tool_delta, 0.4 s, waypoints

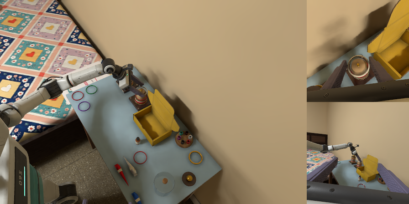R -91 745 131, 4 7 100, 100 0 -4, 128. L 0 993 793, 64 76 7, 10 1 -100, 71. Base. Camera 1871, 6 81 58, 100 -7 0

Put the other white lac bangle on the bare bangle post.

L479500525500500500496
